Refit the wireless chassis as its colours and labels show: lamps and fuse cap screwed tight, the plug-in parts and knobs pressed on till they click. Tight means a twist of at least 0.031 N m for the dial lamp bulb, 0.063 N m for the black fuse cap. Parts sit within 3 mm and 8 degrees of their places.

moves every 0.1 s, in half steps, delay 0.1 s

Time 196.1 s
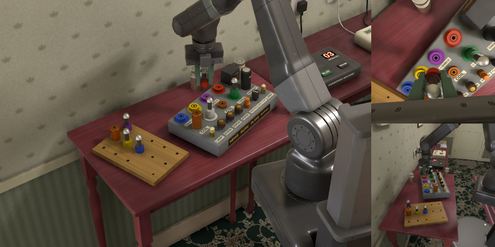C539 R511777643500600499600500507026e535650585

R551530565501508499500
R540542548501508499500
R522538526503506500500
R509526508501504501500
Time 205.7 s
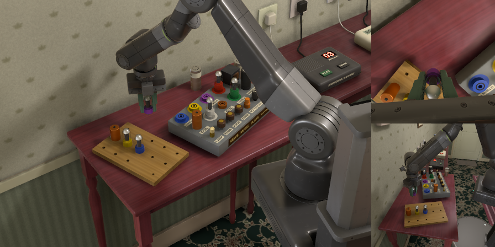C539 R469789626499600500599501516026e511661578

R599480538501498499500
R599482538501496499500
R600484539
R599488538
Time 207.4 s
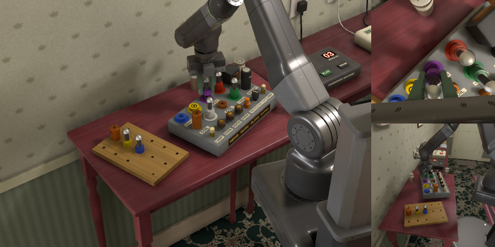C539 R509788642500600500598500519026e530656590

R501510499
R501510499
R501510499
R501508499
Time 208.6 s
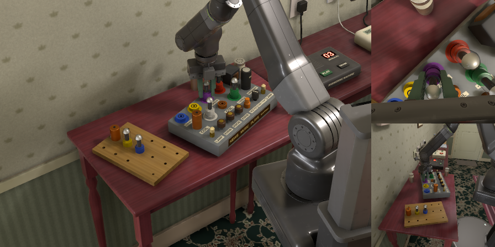C539 R509791642500600500598500519026e529657591

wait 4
R501500499
hold
hold
R501500499500500500512
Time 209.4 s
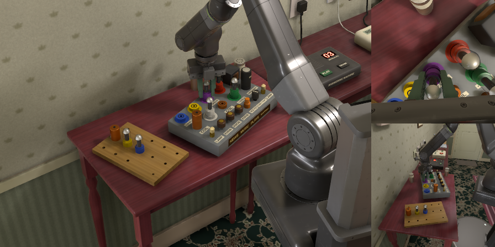C539 R509791642500600500598500519026e529657591

hold
hold
R501498499
hold
hold
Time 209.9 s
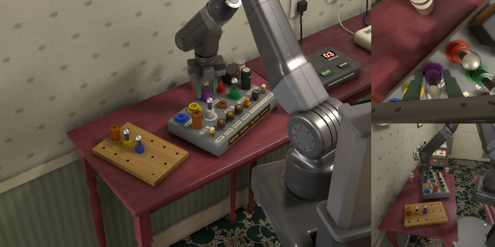C539 R509791642500600500598500519038e529657591

hold
hold
R501484499
R501464499
R501438499
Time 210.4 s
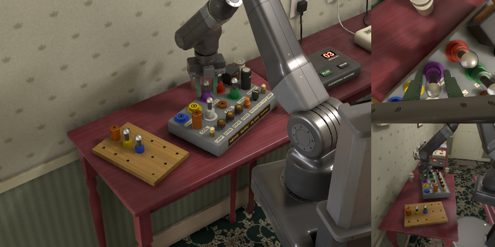C539 R509787642500600500598500519038e531655589

R501420499
R497426492500498500500
R485446481
R461470460
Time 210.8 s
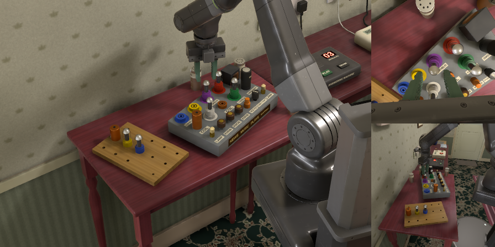C539 R508772640500600500598500520038e536648581

R440488441500498500500
R428500427
R425506422
R425510422
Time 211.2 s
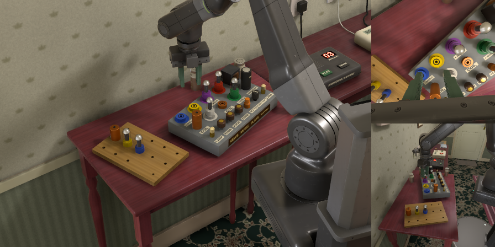C539 R492772625500600500598500521038e530646572

R427514423499498501500
R427516423
R426518424500498500500
R426520424
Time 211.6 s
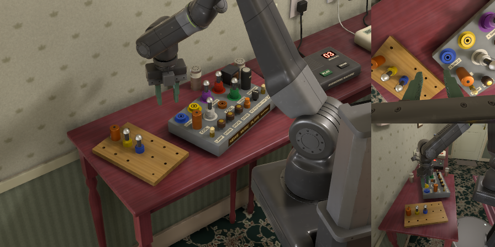C539 R476775608501600500597499522038e521648564

R427522426
R434528430499498501500
R443532441
R463528460
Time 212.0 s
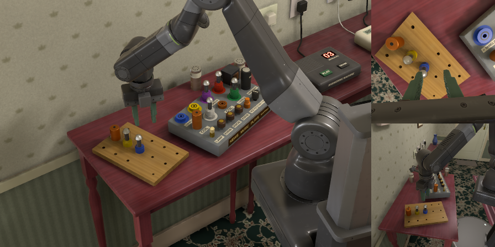C539 R461782593501600500597499523038e510653558

R484522479
R496512493
hold
hold
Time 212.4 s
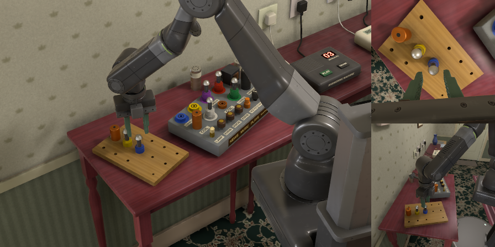C539 R458785590500600500597500523038e508655557

R504508501
R504522504
R503540503
R503552500
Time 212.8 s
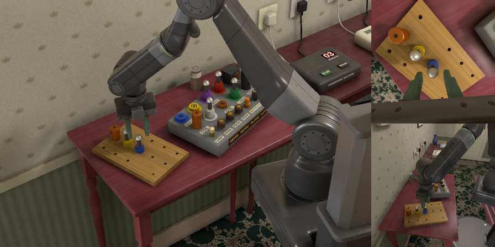C539 R458790591500600500597500523038e505658558

R503552500
R503544500
R503532500
R501518499
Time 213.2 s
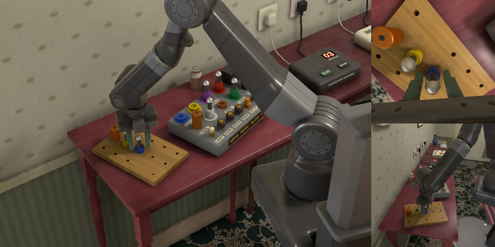C539 R459800591500600500597500523038e499664560

R501506499
hold
hold
R503498500500498500479
hold
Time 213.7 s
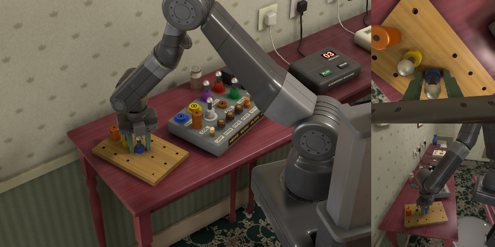C539 R459801591500600500597500524038e499665560

hold
hold
hold
hold
